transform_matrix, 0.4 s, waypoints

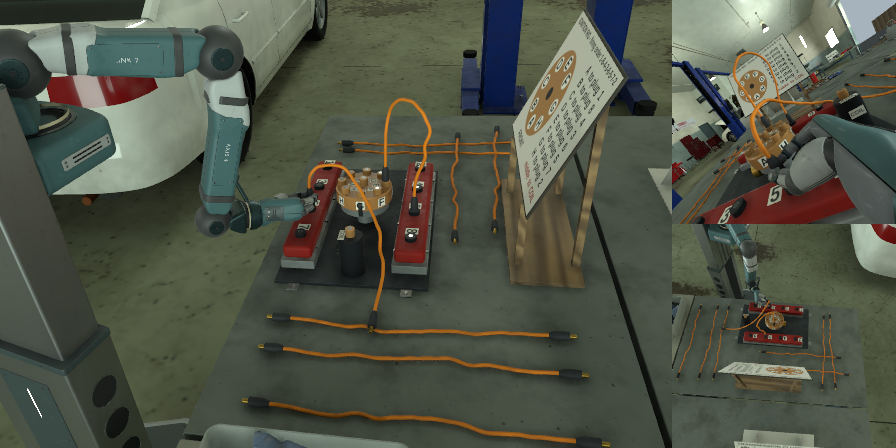R 448 -312 952, 97 -9 -23, -8 -100 4, 3, tips 15 34 124, 16 58 125, 7 45 63. Base. Camera -604 -921 1660, 74 39 -55, 42 -91 -7
matrix: 0.234 -0.084 0.969 0.448 0.023 -0.995 -0.092 -0.312 0.972 0.044 -0.231 0.952; gripper: 0.003; thumb: 0.015 0.034 0.124; index: 0.016 0.058 0.125; middle: 0.007 0.045 0.063
base: 0.000 0.000 0.000

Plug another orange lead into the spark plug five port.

matrix: 0.234 -0.084 0.969 0.448 0.023 -0.995 -0.092 -0.311 0.972 0.044 -0.231 0.948; gripper: 0.000; thumb: 0.017 0.065 0.110; index: 0.022 0.027 0.108
